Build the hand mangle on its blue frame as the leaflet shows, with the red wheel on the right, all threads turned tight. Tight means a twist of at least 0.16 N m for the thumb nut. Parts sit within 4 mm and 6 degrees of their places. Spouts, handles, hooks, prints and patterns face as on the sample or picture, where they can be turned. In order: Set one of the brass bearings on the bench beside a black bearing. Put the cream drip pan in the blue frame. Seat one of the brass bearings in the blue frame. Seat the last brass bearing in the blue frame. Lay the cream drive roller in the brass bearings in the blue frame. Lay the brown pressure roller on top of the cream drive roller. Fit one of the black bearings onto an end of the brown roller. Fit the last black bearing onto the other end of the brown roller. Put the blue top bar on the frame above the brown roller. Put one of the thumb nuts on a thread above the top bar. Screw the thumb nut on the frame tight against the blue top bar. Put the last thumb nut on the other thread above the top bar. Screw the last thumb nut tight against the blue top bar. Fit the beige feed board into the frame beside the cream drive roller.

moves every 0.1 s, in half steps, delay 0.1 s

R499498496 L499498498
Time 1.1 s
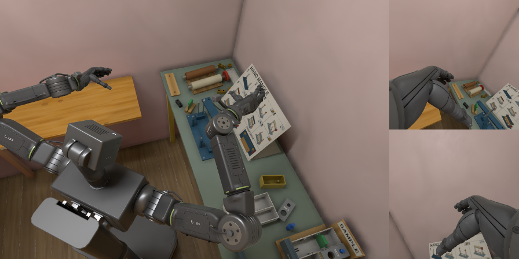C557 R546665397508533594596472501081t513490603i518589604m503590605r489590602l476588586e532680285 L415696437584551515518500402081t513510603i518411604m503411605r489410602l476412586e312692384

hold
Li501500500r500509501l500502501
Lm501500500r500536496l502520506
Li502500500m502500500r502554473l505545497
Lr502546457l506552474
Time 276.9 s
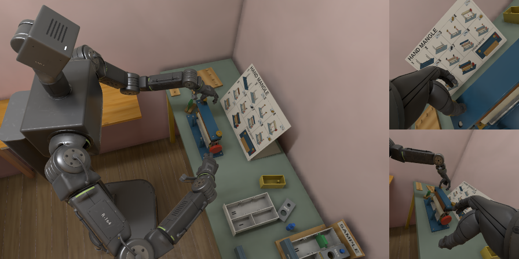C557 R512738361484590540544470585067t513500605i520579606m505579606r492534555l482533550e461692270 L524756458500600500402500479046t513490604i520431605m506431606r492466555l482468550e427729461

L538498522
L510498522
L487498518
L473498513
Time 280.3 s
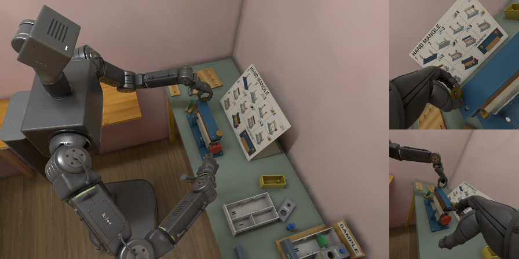C557 R512738361484590540544470585067t513500605i520579606m505579606r492534555l482533550e461692270 L518756464500600500402500479021t513478604i520446605m506444605r492466553l483467548e421729465

L496498501500512500500t502479493r500500498
L496498501500518500500r500500498l500500498
L496498501500520500500t502476491i498512496m500514494r500500498l500500498
L496498501500522500500t501473490i498513496m500515494r500500498
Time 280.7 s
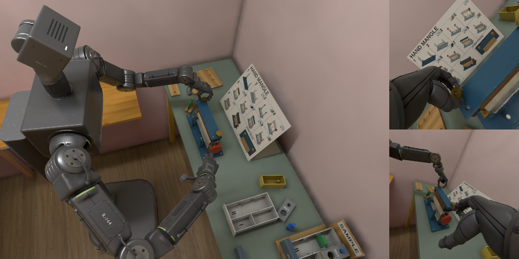C557 R512738361484590540544470585067t513500605i520579606m505579606r492534555l482533550e461692270 L518756464500600500401500484021t514478604i520445605m505444605r492466551l483467546e421728466

L496498501500522500500t501472489i497514495m500516493r500500498l500499498
L496498500499522498500r500499498
L497498499499522498500t499472488i497515494
L496498500500522500500l500499499
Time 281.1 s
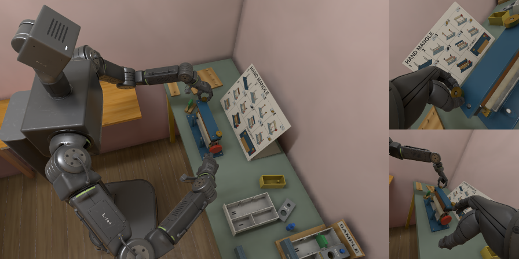C557 R512738361484590540544470585067t513500605i520579606m505579606r492534555l482533550e461692270 L518756464500600500400500496020t516478604i520445605m505445605r492466549l482467544e421727468

L496498501500524500500
L498498501500524500500
L497498499500522500500t497472489r500499499l500499499
L497498499500522500500
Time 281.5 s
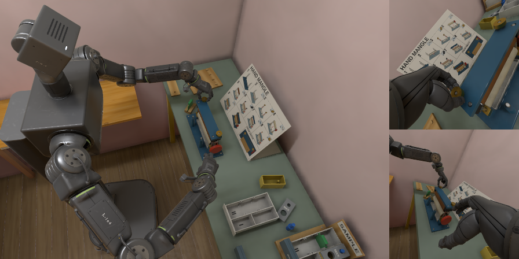C557 R512738361484590540544470585067t513500605i520579606m505579606r492534555l482533550e461692270 L518756464500600500400500509020t516477604i519445605m505445605r492466548l482466543e421725471

L497498499498522501500
L497498499498518501500
L496498500500514500500t495472488m499515494r499499500
L496498500500510500500
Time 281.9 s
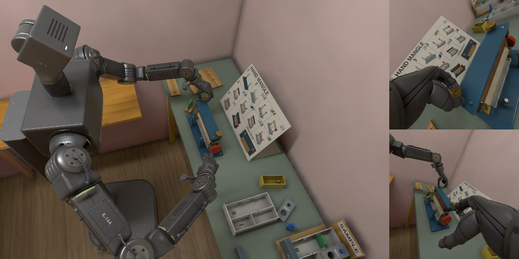C557 R512738361484590540544470585067t513500605i520579606m505579606r492534555l482533550e461692270 L518756464500600500402500521020t516478604i519445605m505445605r492465547l482465542e422724472

L496498500499510498500
L496498501499508498500
L498498501500510500500
L498498501500514500500t493472489
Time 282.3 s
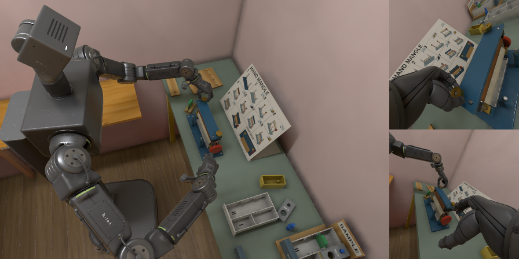C557 R512738361484590540544470585067t513500605i520579606m505579606r492534555l482533550e461692270 L518756464501600500403501525020t516477604i519445605m503445605r491464547l482465542e422723473

L498498501500518500500
L498498501500516500500
L498498501500512500500t492472488i499515495
L498498501500510500500
